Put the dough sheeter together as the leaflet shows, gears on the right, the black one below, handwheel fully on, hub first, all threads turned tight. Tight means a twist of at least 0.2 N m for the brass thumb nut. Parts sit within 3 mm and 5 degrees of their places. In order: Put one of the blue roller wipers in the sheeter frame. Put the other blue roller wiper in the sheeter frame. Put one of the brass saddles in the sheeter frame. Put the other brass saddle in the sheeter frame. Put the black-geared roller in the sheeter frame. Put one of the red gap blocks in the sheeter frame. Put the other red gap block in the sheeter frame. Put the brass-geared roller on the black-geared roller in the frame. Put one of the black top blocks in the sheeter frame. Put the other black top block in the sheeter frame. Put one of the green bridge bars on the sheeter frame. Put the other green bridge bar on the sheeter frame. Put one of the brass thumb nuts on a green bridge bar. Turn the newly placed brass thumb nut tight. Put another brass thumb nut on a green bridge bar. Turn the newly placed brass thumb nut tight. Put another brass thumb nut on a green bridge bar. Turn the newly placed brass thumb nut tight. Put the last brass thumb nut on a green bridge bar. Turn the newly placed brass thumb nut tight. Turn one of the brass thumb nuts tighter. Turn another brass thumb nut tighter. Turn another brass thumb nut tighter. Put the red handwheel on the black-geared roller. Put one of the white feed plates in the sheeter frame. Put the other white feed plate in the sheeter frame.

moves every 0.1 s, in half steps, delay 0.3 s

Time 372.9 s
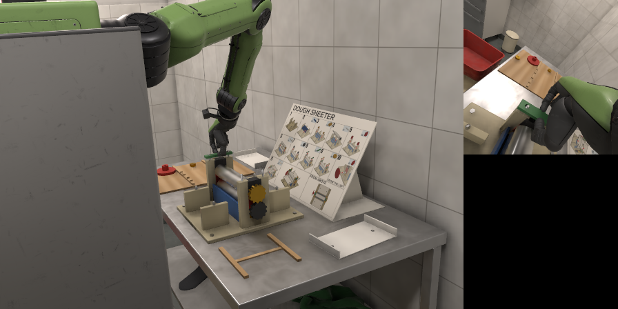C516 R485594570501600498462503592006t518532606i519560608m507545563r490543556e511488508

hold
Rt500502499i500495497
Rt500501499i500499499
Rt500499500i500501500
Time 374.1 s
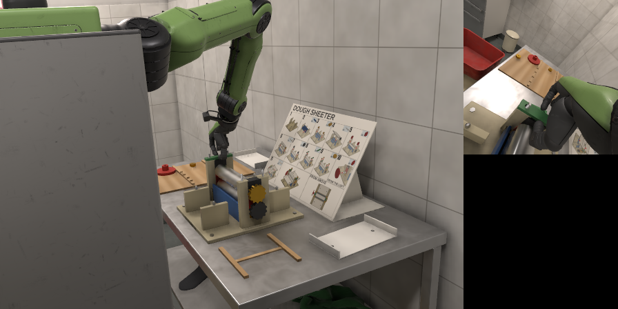C516 R485595570501600497462503592015t518526606i518567608m507544565r490543557e511490508

Rm500499503r500500502
hold
hold
hold
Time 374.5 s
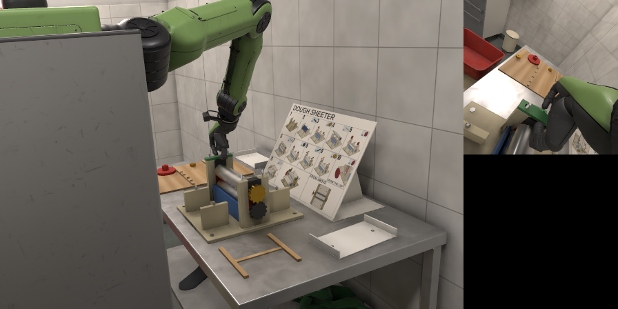C516 R485595570501600497462503592017t517525607i517569607m507544573r490540565e511490508

hold
R498498502
R498484502e502482500
R498466502e502466498
R498456502e503456497
R498456500e502456498
R498466502e500462500
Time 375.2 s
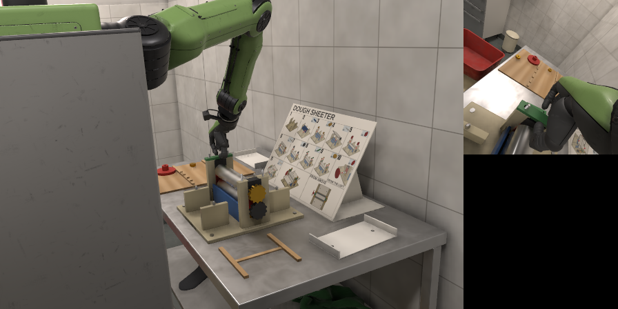C516 R485592570501600497462503592016t517525607i517569607m507543574r490540566e510485508

R498484502e500480500
hold
hold
hold
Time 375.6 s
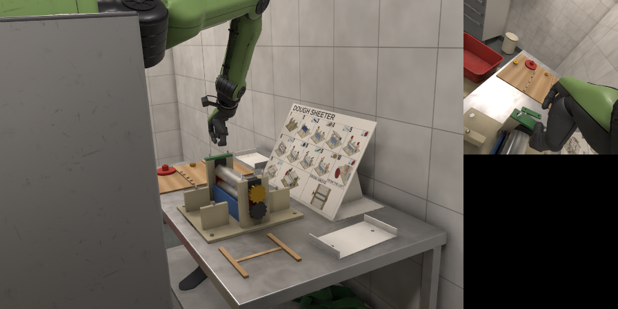C516 R485583570501600498462503592016t517525607i517569607m507543574r490540566e511478508

hold
hold
B504500500
B516500500
B530500499
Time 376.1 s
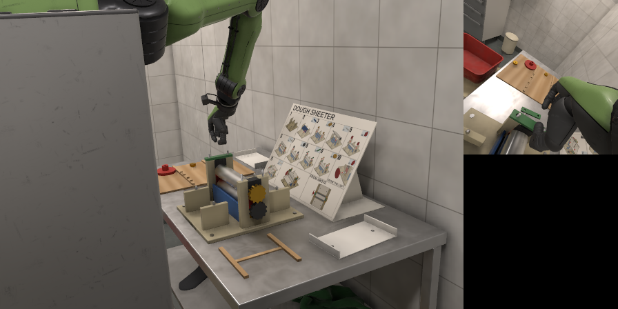C516 R485583570501600497462503592016t517525607i517569607m507543574r490540566e511478508

B543500498
B552500497
B558500497
B557500498
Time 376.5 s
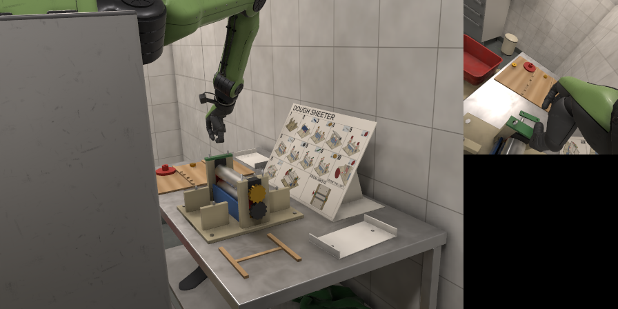C516 R482583575500600498462502592016t517525607i517569607m507543574r490540566e507478514

B553500498
B544500498
B532500499
B517500500
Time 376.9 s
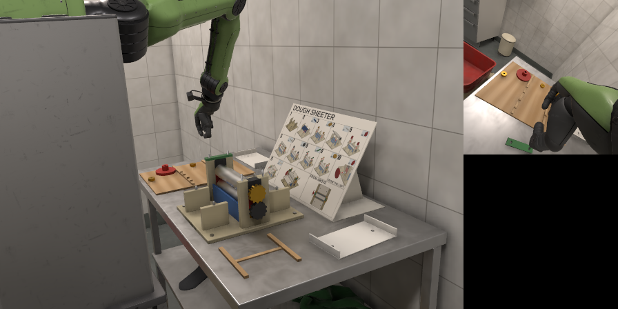C516 R471584599501600497462503592016t517525607i517569607m507543574r490540566e497478535

R504492489
hold
hold
hold
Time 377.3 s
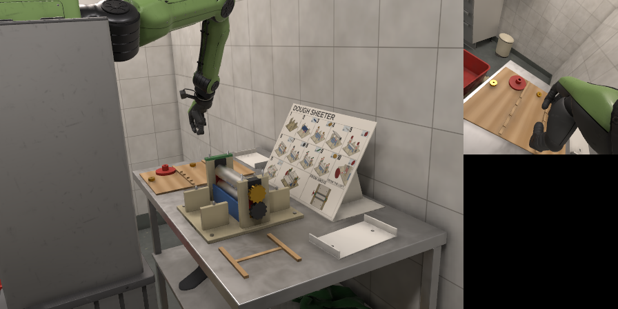C516 R465585612501600497462503593016t517525607i517569607m507543574r490540566e491478548

hold
hold
hold
hold
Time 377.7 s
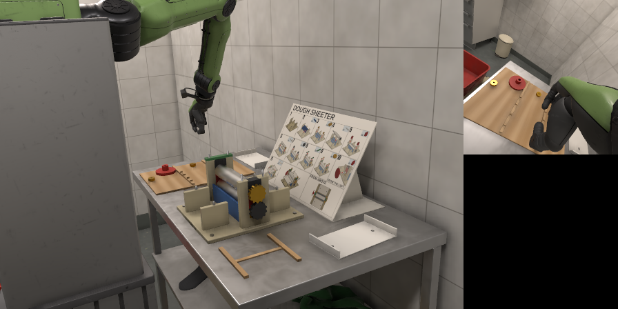C516 R466584611501600498462503593016t517525607i517569607m507543574r490540566e492478547

hold
hold
R509502494503508503500t500499500i500501500
R520504488508516507500
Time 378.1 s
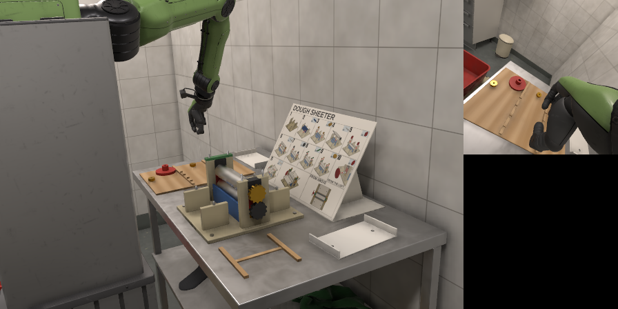C516 R465584611501600497462503593016t517525607i517569607m507543574r490540566e491478548

R529506482512524508500
R535508480514530509500
R534510478515532511500
R533508481513532512500
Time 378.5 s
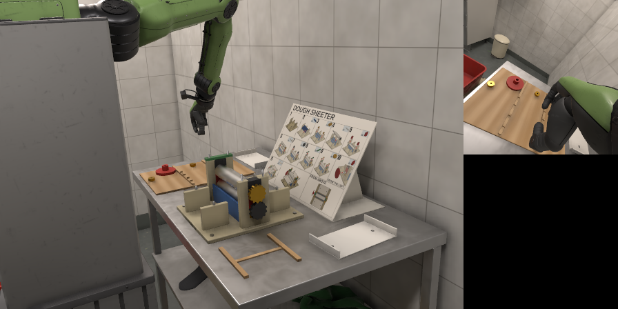C516 R467585611498600500468500595017t517524606i517569607m507543574r490540566e495479545

R531508481512532510500
R530508479512532510500
R528508480512532510500
R529508482512532510500
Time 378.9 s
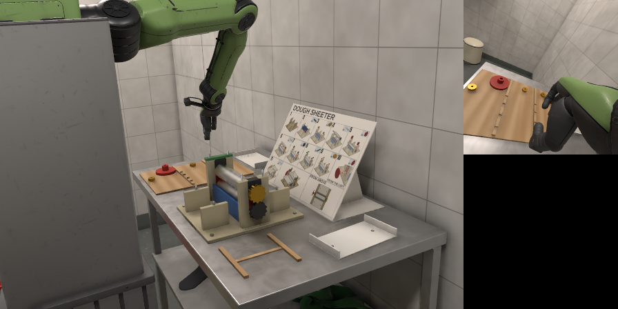C516 R475587607491599513494487599018t517524607i517570607m507543574r490540566e508489533

R527508482510532510500
R525508482510534510500
R525510484510534508500
R524512487508532509500
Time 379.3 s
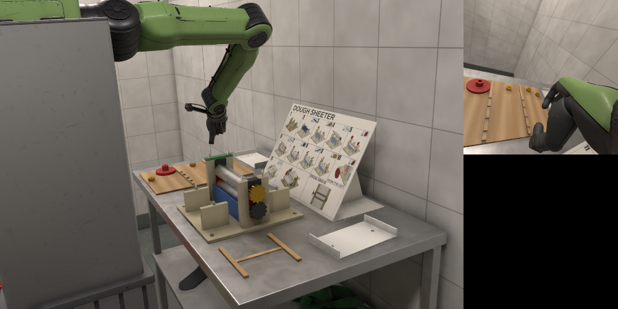C516 R481589604489596524520479596018t517524607i517570607m507543574r490540566e515501522

R524512489508534509500
R523514491508534509500
R519518492506534509500
R517520494504534509500
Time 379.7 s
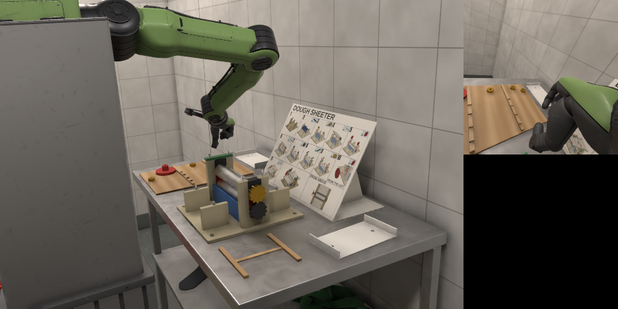C516 R486592602489594533545475586018t517524607i517570607m507543574r490540566e517515513

R516520499504534509500
R515518503502534510500
R515520503500536508500
R511520506500536508500
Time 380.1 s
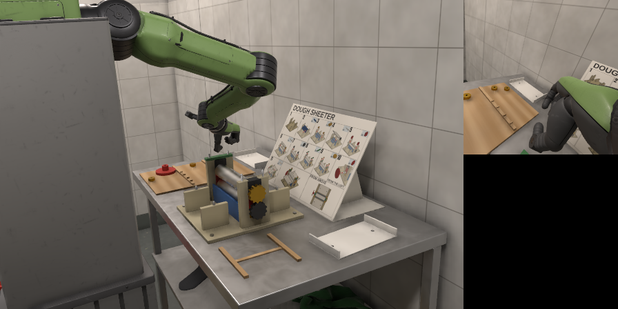C516 R490596601492592539567476570018t517524607i517570607m507543574r490540566e513530506

R509520506498534509500
R509520506498534509500
R509520506496534509500
R508522509494534509500
